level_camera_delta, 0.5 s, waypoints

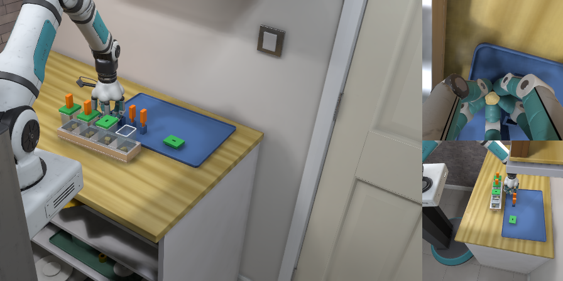R -277 861 1360, 0 100 0, 93 0 38, 12, tips 0 -15 147, 14 -4 146, 8 11 146, -8 12 147, -14 -5 146. Base. Camera 894, 4 56 83, 100 -8 0

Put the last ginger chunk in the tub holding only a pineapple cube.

R522416461500500500488t500506497i493501496m497495497r504492496l506502497 B500500500
